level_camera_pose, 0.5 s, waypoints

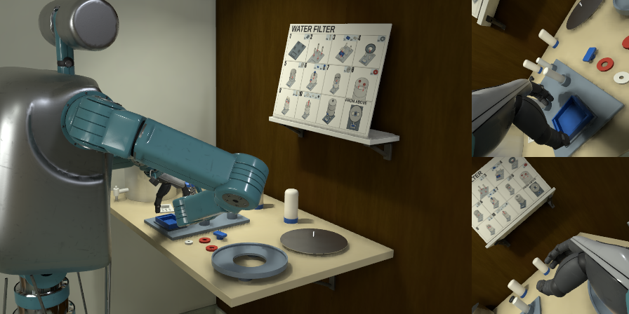R -1 455 1475, 4 14 99, 100 4 -5, 36, tips 15 21 124, 23 72 125, 6 72 125. L -197 545 1632, -14 97 21, -82 0 -58, 72, tips 15 -3 124, 24 -90 125, 7 -91 126. Base. Camera 618, 0 23 97, 100 -1 0
R500614619504514599600504495036t500500500i500500500m500500500 L451636658486597521418500442072t500500500i500500500m500500500 B500500500

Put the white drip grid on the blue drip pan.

Rt500501500 L448634662485597518425501434050t500488500i500513500m500512500
